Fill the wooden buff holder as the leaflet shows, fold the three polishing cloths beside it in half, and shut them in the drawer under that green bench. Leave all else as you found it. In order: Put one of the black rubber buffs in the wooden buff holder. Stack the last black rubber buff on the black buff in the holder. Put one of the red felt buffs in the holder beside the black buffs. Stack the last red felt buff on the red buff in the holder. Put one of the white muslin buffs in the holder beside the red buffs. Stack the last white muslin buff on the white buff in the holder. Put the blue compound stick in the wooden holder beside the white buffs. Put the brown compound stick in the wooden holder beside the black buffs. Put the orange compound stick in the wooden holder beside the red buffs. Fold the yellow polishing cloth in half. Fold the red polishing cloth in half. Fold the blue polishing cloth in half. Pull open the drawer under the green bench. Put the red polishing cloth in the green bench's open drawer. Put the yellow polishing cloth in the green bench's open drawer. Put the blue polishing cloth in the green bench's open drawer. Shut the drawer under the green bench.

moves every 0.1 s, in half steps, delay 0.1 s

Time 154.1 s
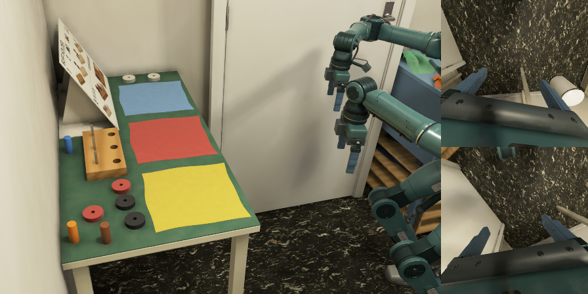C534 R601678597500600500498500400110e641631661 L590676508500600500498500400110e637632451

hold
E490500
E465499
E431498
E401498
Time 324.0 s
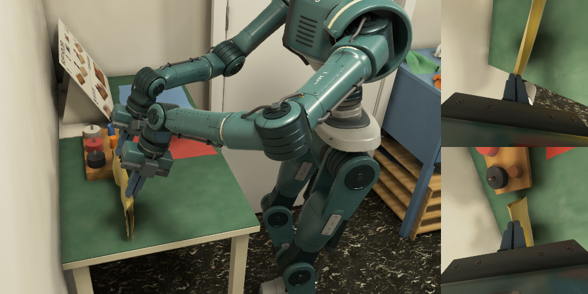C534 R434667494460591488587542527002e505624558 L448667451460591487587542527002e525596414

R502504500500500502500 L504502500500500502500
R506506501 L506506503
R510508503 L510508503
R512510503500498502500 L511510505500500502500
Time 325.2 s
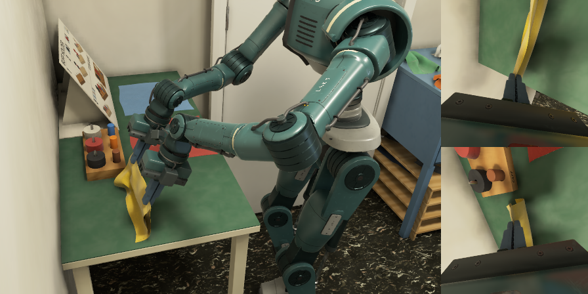C534 R445677497456589486585546527002e513635565 L458677455456589486585546527002e530601412

R525524507 L527524507e506506499
R525524507 L525522509e506508499
R525524509 L525522509500500502500e508512499
R525522507 L525524509e508512499
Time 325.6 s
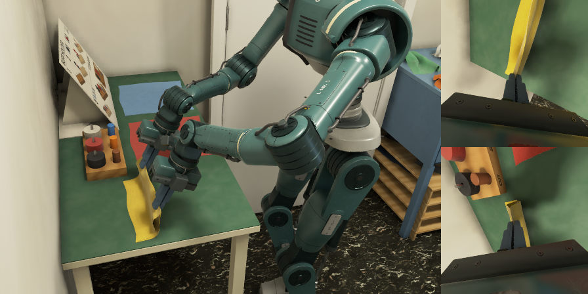C534 R450682499456589486585546527002e517638568 L463682457456589486584546527002e531603412

R527522507500500502500 L525524507
R525522507 L525522509
R525524509 L527522509
R525522507 L527522507
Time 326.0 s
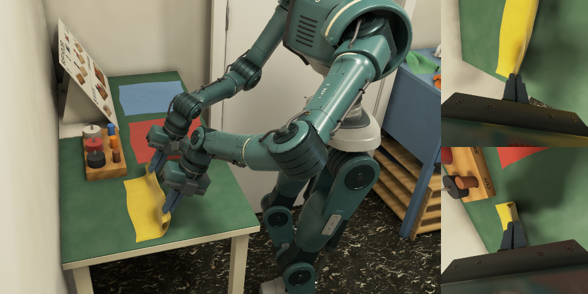C534 R456687501455588486584547526002e521642572 L469687459456588485584547527002e533606412

R525522509 L527522507
R525522509 L525520507
R523520507 L523520507
R520516504 L517516506500500502500
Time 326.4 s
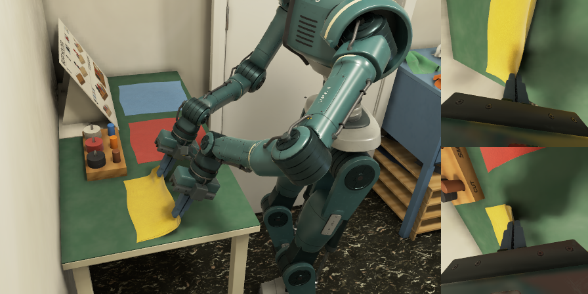C534 R461691502455588486584547526002e525645574 L474691460455588485584547527002e535608412

R514512504 L515512506
R511510505 L512510503
R510508503 L508508503
R506506503 L506506501
